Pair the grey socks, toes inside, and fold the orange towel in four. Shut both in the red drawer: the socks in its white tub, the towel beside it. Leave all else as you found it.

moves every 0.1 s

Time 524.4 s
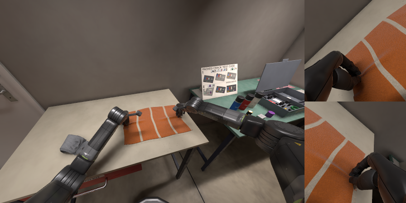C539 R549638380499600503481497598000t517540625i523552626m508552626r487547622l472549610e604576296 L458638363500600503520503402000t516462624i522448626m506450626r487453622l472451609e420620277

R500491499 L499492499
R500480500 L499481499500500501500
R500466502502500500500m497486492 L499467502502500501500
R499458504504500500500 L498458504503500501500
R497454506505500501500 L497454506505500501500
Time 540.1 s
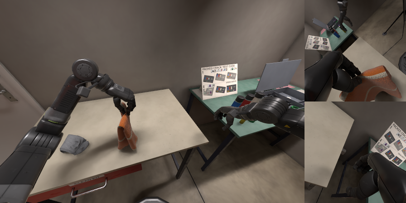C539 R592609338500600500490500599050t515514624i521579626m504579625r488580622l472582610e636558247 L472582332500600500400500490003t516466624i522448626m503449626r487452622l472451609e403584297

hold
hold
hold
hold
L498499499
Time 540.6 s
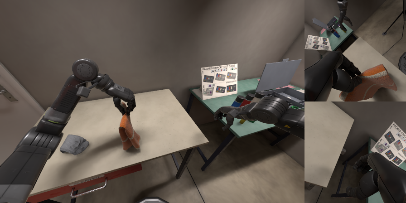C539 R592609338500600500490500599050t515514624i521579626m504579625r488580622l472582610e636558247 L472582332500600500401500490003t516466624i522448626m503449626r487452622l472451609e403584297

hold
hold
hold
hold
hold
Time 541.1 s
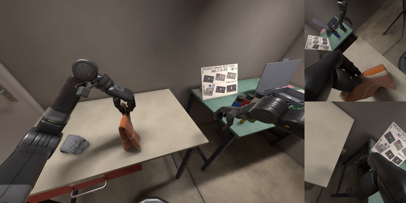C539 R592609338500600500490500599050t515514624i521579626m504579625r488580622l472582610e636558247 L472582332500600500400500490003t516466624i522448626m503449626r487452622l472451609e403584297

hold
hold
hold
hold
hold
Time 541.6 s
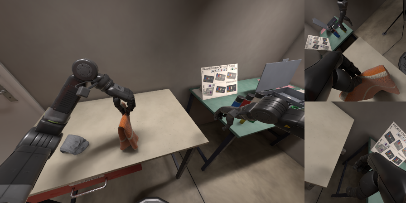C539 R592609338500600500490500599050t515514624i521579626m504579625r488580622l472582610e636558247 L472582332500600500401500490003t516466624i522448626m503449626r487452622l472451609e403584297

hold
L507506501
L517513504
L529518507
L536519510
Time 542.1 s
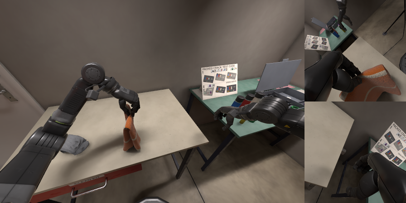C539 R592609338500600500490500599050t515514624i521579626m504579625r488580622l472582610e636558247 L478586334500600499401500490003t516466624i522448626m503449626r487452622l472451609e407586298

L542519511
L543517512501500500500
L545515512
L544515512
L543518511
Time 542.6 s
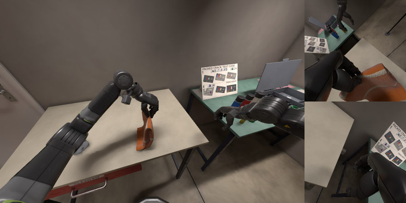C539 R592609338500600500490500599050t515514624i521579626m504579625r488580622l472582610e636558247 L500596340500600500400500490003t516466625i522448626m503449626r487452622l472451609e423589304

L541521511
L539525510
L536528510
L535532509
L534532508
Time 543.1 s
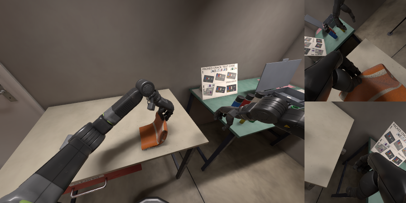C539 R592609338500600500490500599050t515514624i521579626m504579625r488580622l472582610e636558247 L520609346500600500400500490003t516466624i522448626m503449626r487452622l472451609e438591305

L534533508
L533533509e528500499
L532533508e524493502
L530531508e523488504
L526527507e522487504
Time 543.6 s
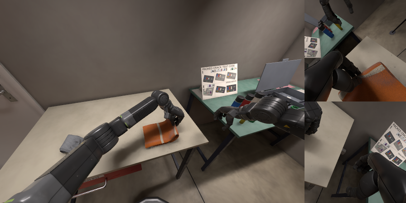C539 R591609338500600500490500599050t515514624i521579626m504579625r488580622l472582610e636558247 L537627351500600500400500490003t516466624i522448626m503449626r487452622l472451609e452590305

L521523505e520487503
L517520504e519489501
L513516503e519492501
L508509502
hold
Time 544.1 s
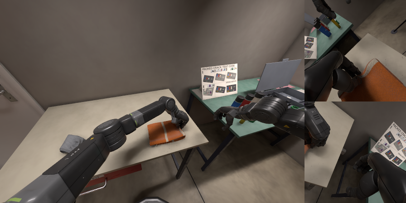C539 R591609338500600500490500599050t515514624i521579626m504579625r488580622l472582610e636558247 L546636353500600500400500490003t516466624i522448626m503449626r487452622l472451609e460586306

hold
L499501499
hold
L500501499t504460480i497524488m502511494r500499500l499498500
L501500500t502480492i499506497m501497498r499488501l498490501
L502500500t500505499i500485500m500485500r499479501l499479501e505495501
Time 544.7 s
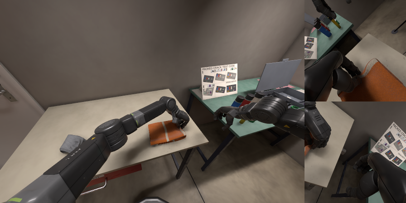C539 R591609338500600500490500599050t515514624i521579626m504579625r488580622l472582610e636558247 L547636353500600500400500490005t516465624i522445627m504445626r487445622l471445610e461585306

L503501500t499515500i499480500m499480500r500477500l501476500e505493502
L503500499t499519501i499480499m500481499r501486499l502484499e504493502
L503500499t499518500i499488498m500490499r501493499l501492499e505495501
L501492499t499513500i500497499e502491502
L499481499t500510500m500501500e498484506
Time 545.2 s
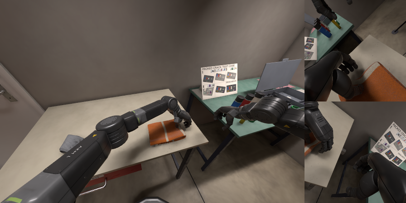C539 R591609338500600500490500599050t515514624i521579626m504579625r488580622l472582610e635559247 L548635353500600500400500490046t514485624i521425625m504425625r487426622l472424609e463582307

L494468498500499499500e487480509
L487460497500496498500t500498500
L475464494501491497500t500493501
L461478491501486495500
L453492488501483494500
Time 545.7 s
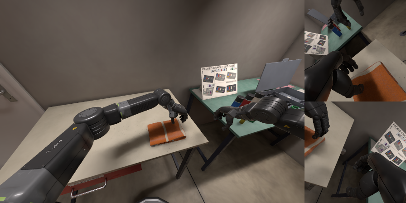C539 R591609338500600500490500599050t515514624i521579626m504579625r488580622l472582610e635558247 L537621351505600502403505476042t515482625i521425625m504426625r488425622l472424609e445575311

L450499487501482494500t500498500
L452500486501482494500e440503489
L451500486502481494500
L452499486502482494500
L452500486503482495500
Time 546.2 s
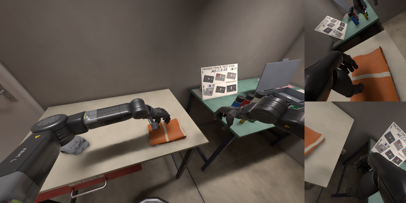C539 R592609338500600500490500599050t515514624i521579626m504579625r488580622l472582610e636558247 L513621345514599509417517447041t515481624i521425625m504426625r488425622l472424609e414578305

L452500487503482495500
L451500487503482495500
L451500488504482495500
L451501487504482496500
L451501487504481497500
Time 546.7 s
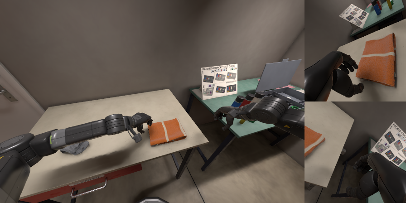C539 R592609338500600500490500599050t515514624i521579626m504579625r488580622l472582610e636558247 L489621340517596521439527425041t515481624i521425625m504426625r488425622l472424609e392585289

L452500487505481497500e468505464
L452500487505482497500
L452501488505482497500
L452501488505482498500
L454501488506482498500
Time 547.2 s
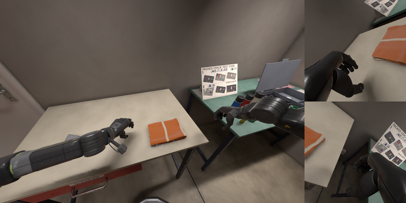C539 R592609338500600500490500599050t515514624i521579626m504579625r488580622l472582610e636558247 L465621334513593535467537413041t515481624i521425625m504426625r488425622l472424609e378586269

L458501489506484498500
L466501491504487499500
L478500494502491500500
L490500498501496500500
hold
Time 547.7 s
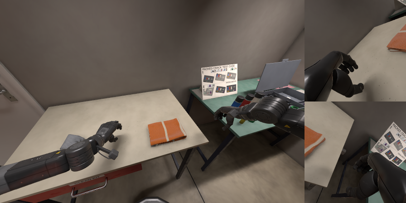C539 R592609339500600501490499599050t515514624i521579626m504579625r488580622l472582610e636558247 L453621332509591542482543411041t515481624i521425625m504426625r488425622l472424609e371584258

hold
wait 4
L500500501
hold
hold
hold
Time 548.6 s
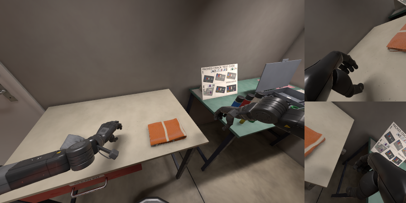C539 R592609339500600501490499599050t515514624i521579626m504579625r488580622l472582610e636558247 L453622332509591541482542411041t515481624i521425625m504426625r488425622l472424609e372584258

B497502503
B487506512
B473512525
B459517538
B450521547
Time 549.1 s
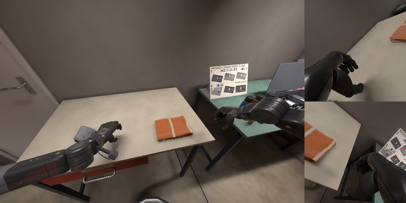C539 R591609337500600500490500599050t515514624i521579626m504579625r488580622l472582610e637558245 L453622330508591541482542411041t515481624i521425625m504426625r488425622l472424609e372584261

B444523552
B443523552
R501501502 B448521548
B457518540
B469513529
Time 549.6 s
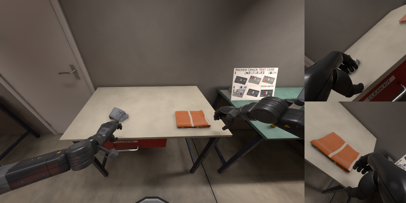C539 R592608339500600501490499599050t515514624i521579626m504579625r488580622l472582610e638559249 L454621332509590542482543411041t515481624i521425625m504426625r488425622l472424609e373584263

B484507515
hold
hold
hold
hold
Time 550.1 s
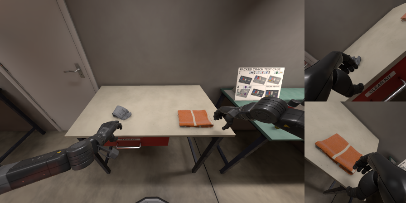C539 R592609338500600500490500599050t515514624i521579626m504579625r488580622l472582610e636558247 L453622332508591541482542411041t515481624i521425625m504426625r488425622l472424609e371584257

hold
hold
hold
hold
R499500502 L500501500t500499500r500501500l501501500
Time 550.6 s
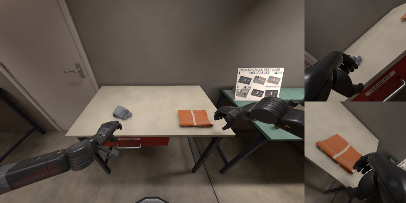C539 R592609339500600501490499599050t515514624i521579626m504579625r488580622l472582610e636558247 L453622332509591541482542411041t515481624i521425625m504426625r488426622l472424609e372584258

R496503508500501500500 L501507496503498499500t500497500i500501500r500502500l501502500
R493506515500502500500 L502516492507496499500t501489498i500505499m500502500l500502500
R488510524500503500500 L503526487511494499500t500498500i500501500m500500501
R485513530501504500500 L504533484513492499500t501491498i500505499m500503499
R483515535501505500500 L506537481515491498500t499504501i500500501m500501500
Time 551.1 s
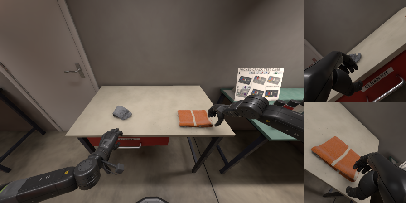C539 R587614349500600501494499600050t515514624i521579626m504579625r488580622l472582610e634561257 L455633327506583555491556417029t516472623i521430625m504428625r488427622l472426609e374594253

R483516537501505500500 L506539482516491498500m500501500e520539483
R483516537501505500500 L505542487517492499500e523537485
R483516536501505499500 L504545495517493500500e525535489
R483517535501505499500 L503546503515496500500t500501500e526531494
R484519533501505500500 L501544511513499500500e525525500
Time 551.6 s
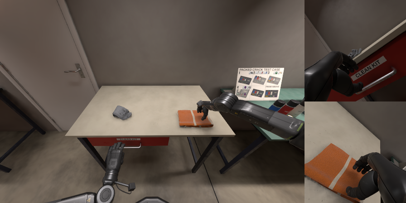C539 R579622367500600502503498600050t515514624i521579626m504579625r488580622l472582610e625567276 L457654324500565576501576435035t515478625i521428626m504428625r488427622l472426609e386612247

R487522528501504500500 L500539517510500500500e522520505
R490523521501503500500 L499531520507500500500e520516509
R494524512 L499523521504500500500
R497523505 L499517520
R500520500 L499513519
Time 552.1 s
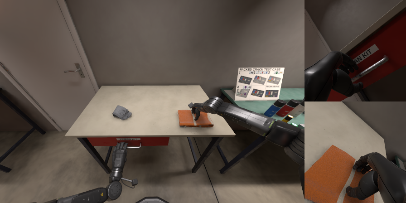C539 R575634375500600502506498600050t515514624i521579626m504579625r488580622l472582610e617573284 L457668334500558582500582442035t515478625i521428626m504428625r488427622l472426609e395620250

R500516498 L499511517
R500508498 L499507510
R500505498
Ri501501500
hold
Rr500500499
Rt500505500i500495500m500495500r500495500l500496500 Lt500494500i500507500m500505500r500505500l500505500
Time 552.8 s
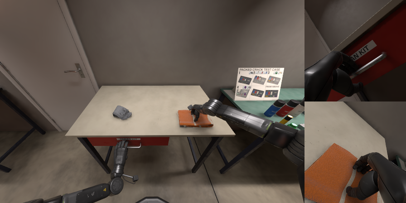C539 R576636375500600503507497600049t515515624i521579625m504579625r488580622l472582610e617574284 L457670338500558582501582442035t515478625i521428626m504428625r488427622l472426609e398621253

hold
Ri500495500m500495500r500495500l500496500 Lt500495500i500507500m500505500r500505500l500505500
Rt500505500i500495500m500495500r500495500l500496500 Lt500495500i500507500m500505500r500505500l500505500
Ri500495500m500495500r500495500l500496500 Lt500495500i500507500m500505500r500505500l500505500
Ri500494500m500495500r500495500l500496500 Li500507499m500505500r500505500l500506500
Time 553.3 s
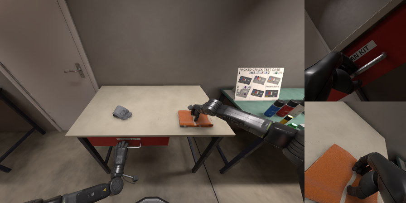C539 R575636375500600503507497600041t514517625i521573626m504573625r488572622l472575610e617574284 L457670338500558582501582442017t515470625i521440626m504436625r488436622l472434609e398621253

Rt501505500i500494500m500495500r500495500l500496500 Lt500495500i500507499m500505500r500505500l500506500
Rt501506500i500494500m500495500r500495500l500495500 Lt500495500i500506500m500505500r500505500l500506500
Ri500493500m500495500r500495500l501495500 Lt500495500i500505500m500505500r500505500l500506500
Rt501507500i500493500m500495500r500495500l501494500 Lt500495500i500504500m500505500r500505500l501506500
Rt500507499i500492499m500495500r500495500l500494500 Lt500495500m500505500r500505500l501506500
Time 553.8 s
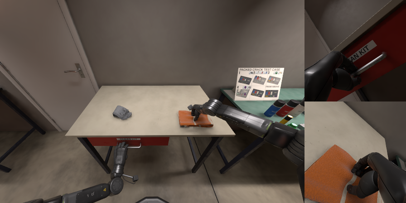C539 R575636375500600503506497600031t515520625i521566626m504566625r488564622l473568610e617574284 L457670338500558582501582442002t515463625i521448626m504444625r488444622l472443610e398621253

Rt500508499i500491499m500495500r500494500l500495500 Lt500495500i500501500m500505500r500505500l501500500
Rt500508499i500492499m500495500r500494500l500494500 Lt501492497i500506498m500502499r500507500l501502499
Rt501502500i500493499m500495500r500494500l500494500 Lt503477490i499515494m500504497r500506500l501503499
Ri500497499m500495500r500494499l500494500 Lt505465480i498523489m501507495
Rm500495500r500493499l500494500 Lt505463477i496525487m501508495l501504499
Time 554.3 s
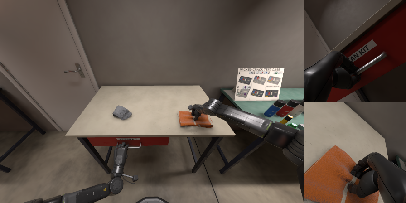C539 R575636375500600503506497600022t514522625i521559626m504559625r487557622l472558610e617574284 L457670338500558581500581442000t516457623i522449626m504451623r487452622l472444610e398621253

Rm500495500r500494499l500494500 Lt505464478i496526486l501505498
Rm500495500r500494500l500494500 Lt505466479
Rm500494500r500494500l500495499
Rt501513498i500496499m500497499r500499499l501501499 Li497525487
Rt503530492i499487496m500493496 L501497499501499500500
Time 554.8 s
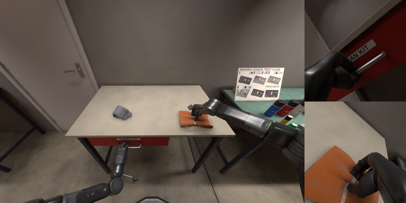C539 R576636375500600503506497600020t514522625i521558625m504555626r487550623l472550609e617574284 L457671338500558581500581442000t515456623i521449626m505452622r487452622l472444610e398621252

Rt505544482i499479491m501489493r501500499l500502500
Rt506545478i499477489m501487493r501498500l500499500
Rt506542479 Lt506466480
Rt505540480m500486493r500496499
Rt504538481i500476489m500485493r500495499l500498500 Ll502505499
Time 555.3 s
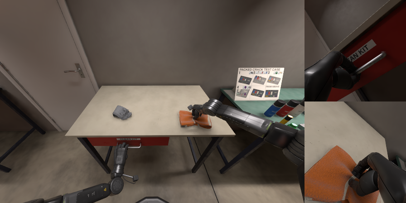C539 R576636375500600503506497600008t517533623i519556625m504555626r487553623l473551609e617574284 L457671338499557582500582443000t515456623i521449626m505452622r487452622l472444610e398621253

Lm500505498
Rt504539480i499475488m502485493r501495499l500498500 Ll502505498
Ri498474488m503485493 Ll502506498
Rt503540479 Li497526486
Rt503541479i498474488m504485493 L501498493l502505498
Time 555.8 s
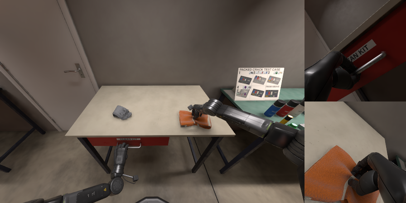C539 R576636375500600503506497600006t518533623i521556626m501553626r487550623l472549609e617574284 L457671338499557582500582443000t515456623i521449626m505453622r487452622l472444610e398621253

Ri498473487 L501498482
L501498467t505466480r501506497l502506498
Rt502542478m500484492 L502498451t505464478i497525487l501504499
Rr500498499 L502498443e489497476
Ri497473487 L502498441
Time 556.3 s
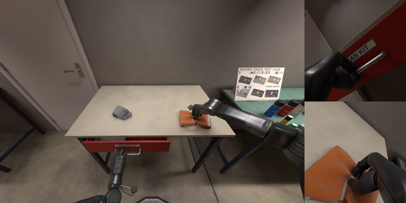C539 R576636375500600503506497600006t520533624i522555626m505552627r487549623l472549609e617574283 L457671324499557582500582443000t515456623i521449626m505453622r487453622l472443610e395621245

Rt502543478 L502497441
L502497441
Rm500483491 L502497440
Rt502544477i497472486 L502497440
R500500497 L502497440e497498477
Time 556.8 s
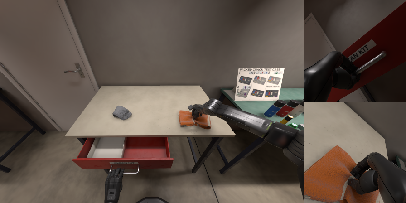C539 R576636375500600503506497600006t519533624i521555627m504552627r487548623l472549609e617574284 L457671299499557582500582443000t515456623i521449626m505453622r487453621l472443610e393620233

R500491497 L502497441
R500481498i497471486 L502497441
R500469498m501482491 L502497440
R500462498t502544476 L502497443
R500461498i497471486 L502497452
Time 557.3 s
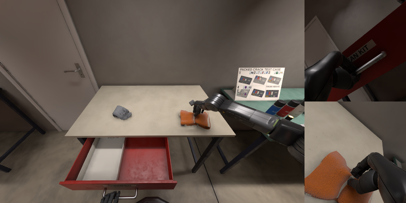C539 R576626374500600503506497600006t519533625i521555627m504552628r487548622l472549609e619570283 L457671273499557582500582443000t515456623i521449626m505453622r487453621l472443610e392619222

R499464499t502545476 L502497466
R500470499i497470486 L502497480
R500479499
R500489499i497470485
hold
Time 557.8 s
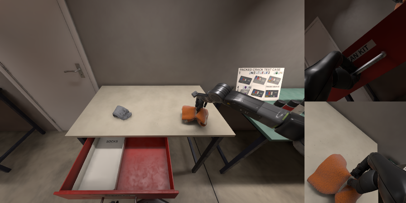C539 R576614375500600503506497600006t519532625i521554627m504552628r487548622l472549609e619566283 L457671267499557582500582443000t515456623i521449626m505453622r487453621l472443610e393619220

hold
Rt502546475
hold
Lt506464478r501504498l502505498
R501498497
